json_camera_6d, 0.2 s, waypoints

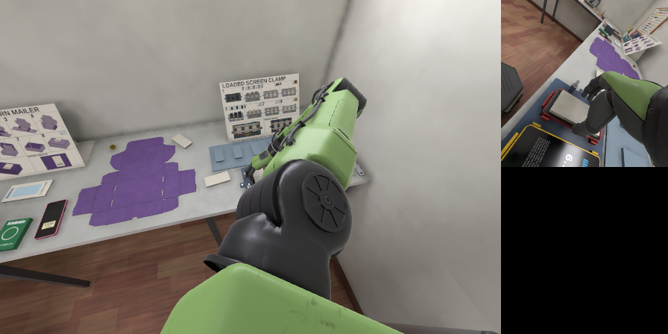R 41 39 847, -1 61 79, -98 16 -14, 63, tips 15 8 124, 24 85 125, 6 86 125, -10 40 66. Base. Head -68 53. Camera 752, 0 -61 -79
{"arm": {"position": [0.041, 0.039, 0.847], "rotation": [0.213, 0.775, -0.595, -0.977, 0.161, -0.140], "gripper": 0.063, "thumb": [0.015, 0.008, 0.124], "index": [0.024, 0.085, 0.125], "middle": [0.006, 0.086, 0.125], "ring": [-0.010, 0.040, 0.066]}, "base": [0.000, 0.000, 0.000], "head": [-1.191, 0.918]}

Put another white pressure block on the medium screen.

{"arm": {"position": [0.041, 0.021, 0.825], "rotation": [0.213, 0.775, -0.595, -0.977, 0.161, -0.140], "gripper": 0.063, "thumb": [0.015, 0.008, 0.124], "index": [0.024, 0.086, 0.125], "middle": [0.006, 0.086, 0.125], "ring": [-0.010, 0.040, 0.066]}, "base": [0.000, 0.000, 0.000], "head": [-1.188, 0.918]}
